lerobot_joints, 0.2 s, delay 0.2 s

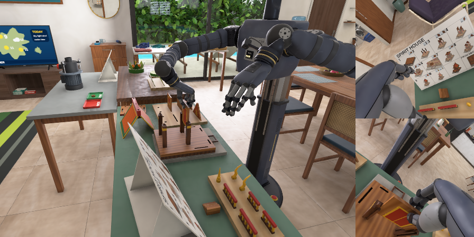R joints 78 16 -88 64 117 -99 -114, 496 -57 234, -4 3 -100, -95 30 4, 1, tips 15 38 124, 24 54 125, 6 54 125, -10 43 56, -22 42 50. L joints 73 67 -60 111 64 -78 42, 550 320 382, 0 0 -100, -100 0 0, 96, tips 15 12 123, 21 -106 124, 4 -106 125, -13 -107 122, -28 -104 102. Torso joints 765. Base. Camera 1028 725 632, -47 -76 -44, -85 52 1
{"right_j1.pos": 78.3, "right_j2.pos": 16.0, "right_j3.pos": -88.1, "right_j4.pos": 63.7, "right_j5.pos": 117.0, "right_j6.pos": -99.4, "right_j7.pos": -113.8, "right_grip.pos": 1, "right_thumb_x.pos": 14.9, "right_thumb_y.pos": 38.1, "right_thumb_z.pos": 123.8, "right_index_x.pos": 23.8, "right_index_y.pos": 54.0, "right_index_z.pos": 125.0, "right_middle_x.pos": 6.3, "right_middle_y.pos": 53.7, "right_middle_z.pos": 125.4, "right_ring_x.pos": -9.8, "right_ring_y.pos": 43.0, "right_ring_z.pos": 55.8, "right_little_x.pos": -21.8, "right_little_y.pos": 41.8, "right_little_z.pos": 50.4, "left_j1.pos": 73.0, "left_j2.pos": 66.9, "left_j3.pos": -59.7, "left_j4.pos": 111.4, "left_j5.pos": 64.4, "left_j6.pos": -78.1, "left_j7.pos": 41.7, "left_grip.pos": 100, "left_thumb_x.pos": 15.1, "left_thumb_y.pos": 12.0, "left_thumb_z.pos": 123.1, "left_index_x.pos": 21.1, "left_index_y.pos": -105.7, "left_index_z.pos": 124.2, "left_middle_x.pos": 4.0, "left_middle_y.pos": -106.2, "left_middle_z.pos": 125.3, "left_ring_x.pos": -12.5, "left_ring_y.pos": -106.9, "left_ring_z.pos": 121.5, "left_little_x.pos": -28.1, "left_little_y.pos": -104.4, "left_little_z.pos": 102.2, "t1.pos": 765.3, "forward.pos": 0.0, "left.pos": 0.0, "turn_left.pos": 0.0}

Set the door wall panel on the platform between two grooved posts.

{"right_j1.pos": 73.9, "right_j2.pos": 13.9, "right_j3.pos": -91.2, "right_j4.pos": 58.6, "right_j5.pos": 114.5, "right_j6.pos": -95.5, "right_j7.pos": -119.1, "right_grip.pos": 0, "right_thumb_x.pos": 16.9, "right_thumb_y.pos": 57.1, "right_thumb_z.pos": 116.5, "right_index_x.pos": 21.6, "right_index_y.pos": 45.3, "right_index_z.pos": 121.5, "right_middle_x.pos": 5.4, "right_middle_y.pos": 44.2, "right_middle_z.pos": 120.5, "right_ring_x.pos": -9.9, "right_ring_y.pos": 43.3, "right_ring_z.pos": 55.7, "right_little_x.pos": -21.5, "right_little_y.pos": 41.8, "right_little_z.pos": 50.3, "left_j1.pos": 72.9, "left_j2.pos": 66.9, "left_j3.pos": -59.7, "left_j4.pos": 111.4, "left_j5.pos": 64.5, "left_j6.pos": -78.1, "left_j7.pos": 41.7, "left_grip.pos": 100, "left_thumb_x.pos": 15.1, "left_thumb_y.pos": 12.0, "left_thumb_z.pos": 123.1, "left_index_x.pos": 21.1, "left_index_y.pos": -105.7, "left_index_z.pos": 124.2, "left_middle_x.pos": 4.0, "left_middle_y.pos": -106.2, "left_middle_z.pos": 125.3, "left_ring_x.pos": -12.5, "left_ring_y.pos": -106.9, "left_ring_z.pos": 121.6, "left_little_x.pos": -28.1, "left_little_y.pos": -104.4, "left_little_z.pos": 102.2, "t1.pos": 765.4, "forward.pos": -0.1, "left.pos": 0.0, "turn_left.pos": 0.0}
